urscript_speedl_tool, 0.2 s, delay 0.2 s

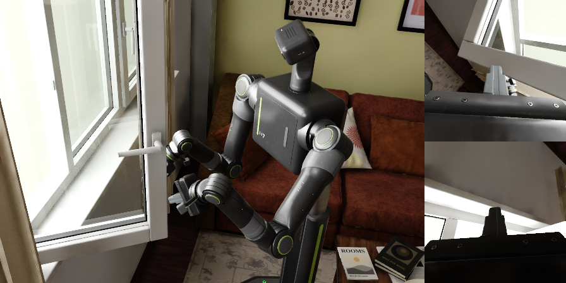R -209 1102 1454, -67 72 -17, 40 16 -90, 0. L -81 919 1112, -60 61 51, -45 -79 42, 0. Camera 2224, 2 54 84, 100 -4 0

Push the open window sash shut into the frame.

speedl(in_tool([0.001, -0.003, 0.001, 0.00, 0.00, 0.00]), a=5) # right
rq_move(254) # right
speedl(in_tool([-0.030, 0.051, 0.077, 0.00, -0.07, -0.02]), a=5) # left
rq_move(255) # left
